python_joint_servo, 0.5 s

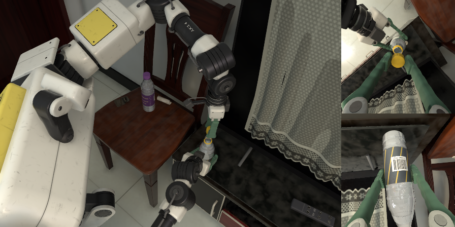R joints 67 -9 -48 86 -23 -54 22, 621 234 125, 45 64 -63, -82 57 -1, 58. L joints 158 31 -111 104 -77 18 157, 621 231 302, 0 0 -100, 7 100 0, 31. Torso joints 148. Camera 417 -420 1170, 6 65 -76, 100 -8 0
right.servo_j([1.169, -0.156, -0.837, 1.509, -0.395, -0.949, 0.393])
right.gripper.move(0.058)
left.servo_j([2.756, 0.533, -1.943, 1.814, -1.343, 0.321, 2.745])
left.gripper.move(0.031)
torso.move(0.148)

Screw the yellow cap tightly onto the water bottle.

right.servo_j([1.168, -0.157, -0.837, 1.516, -0.397, -0.954, 0.394])
right.gripper.move(0.049)
left.servo_j([2.757, 0.534, -1.942, 1.816, -1.343, 0.320, 2.746])
left.gripper.move(0.000)
